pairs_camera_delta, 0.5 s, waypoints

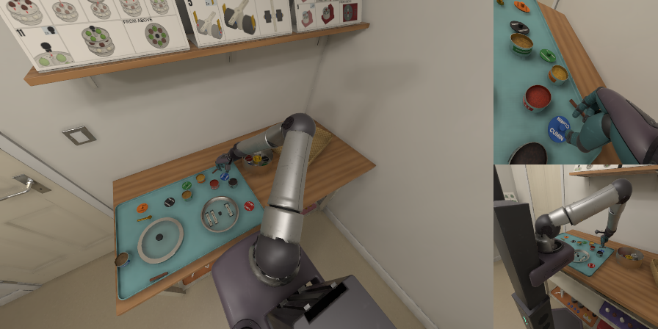R -138 36 979, 0 64 77, -93 -29 24, 13, tips 15 27 124, 15 67 125, 6 43 74, -10 40 66, -21 39 60. Base. Camera 1706, 0 -64 -77

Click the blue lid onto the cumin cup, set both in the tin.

position x=+1 y=+29 z=+35 grip=-1 index index_x=+0 index_y=+0 index_z=+0 middle middle_x=+0 middle_y=+0 middle_z=+0 little little_x=+0 little_y=+0 little_z=+0
